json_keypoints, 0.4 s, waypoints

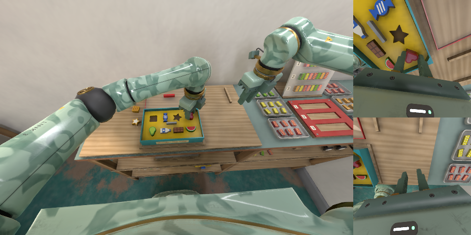R 453 -293 146, 0 0 -100, 25 -97 0, 25. L 456 -86 71, 1 0 -100, 75 -66 1, 32. Base. Camera 159 -5 488, 56 -4 -83, -7 -100 0
{"right": {"points": [452.2, -293.2, 266.4, 446.9, -271.4, 146.4, 458.1, -314.9, 146.4]}, "left": {"points": [454.9, -85.3, 190.9, 475.2, -102.6, 71.0, 436.2, -68.5, 70.7]}, "base": [0.0, 0.0, 0.000]}

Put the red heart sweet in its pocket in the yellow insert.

{"left": {"points": [455.2, -85.5, 186.8, 473.6, -101.1, 66.9, 438.4, -70.2, 66.7]}, "base": [0.0, 0.1, 0.000]}
